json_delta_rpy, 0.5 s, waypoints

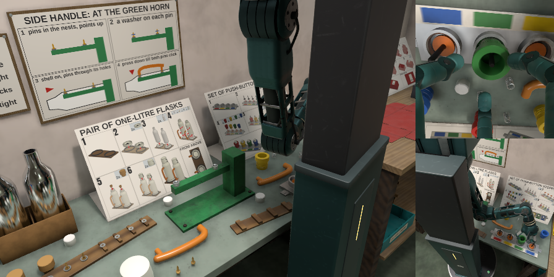R 67 -395 838, 0 0 -100, 60 80 0, 59, tips 0 -37 153, 33 19 153, -33 19 153. Base. Camera -327 627 1391, 63 -64 -44, -73 -68 -5

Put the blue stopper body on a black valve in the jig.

{"arm": {"position": {"x": 49.8, "y": -82.1, "z": 8.6}, "rotation": {"roll": 0.0, "pitch": 0.0, "yaw": 7.6}, "grip": 0.51, "thumb": {"thumb_x": 0.0, "thumb_y": -9.1, "thumb_z": 0.0}, "index": {"index_x": 6.4, "index_y": 3.8, "index_z": -1.0}, "middle": {"middle_x": -7.4, "middle_y": 3.8, "middle_z": -1.0}}, "base": {"forward": -0.1, "left": 0.0, "turn_left": 0.0}}
